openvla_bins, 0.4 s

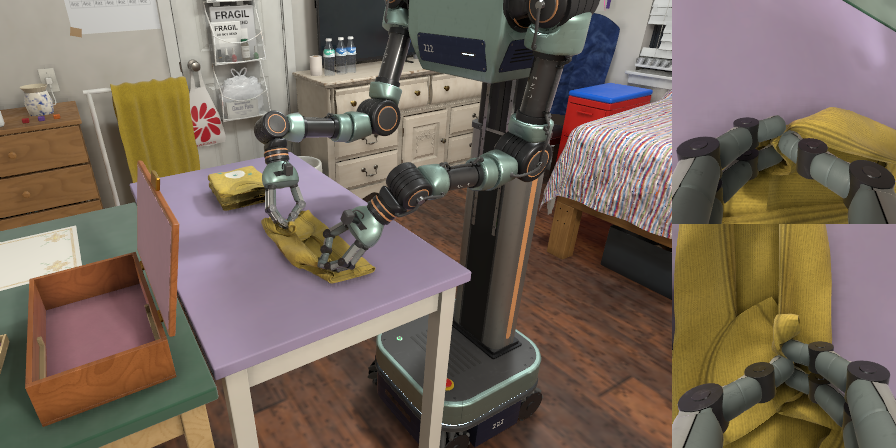R -115 -4 1155, 18 98 -3, -89 15 -43, 0, tips 0 -2 141, 12 7 145, -12 7 145. L -23 77 999, -71 65 28, -44 -72 54, 0, tips 0 5 141, 12 -7 145, -12 -7 144. Base. Camera 563, -3 -89 -46

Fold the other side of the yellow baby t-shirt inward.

129 128 129 128 128 128 0 128 119 134 128 135 132 128 135 132 129 128 126 128 128 128 0 128 130 130 128 126 130 128 126 130 128 128 128
